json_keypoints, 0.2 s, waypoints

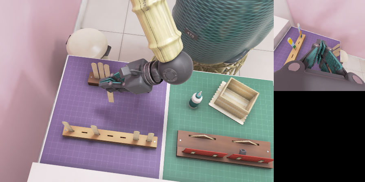R 587 -42 184, 45 -62 -64, -81 -59 -1, 1. Camera 793 230 899, -32 -25 -91, -67 74 3
{"arm": {"points": [532.1, 32.1, 260.4, 595.2, -36.2, 183.8, 578.1, -48.6, 183.7]}}

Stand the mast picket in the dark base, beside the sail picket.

{"arm": {"points": [498.9, 2.6, 258.2, 560.5, -66.9, 181.6, 544.1, -78.5, 181.6]}}
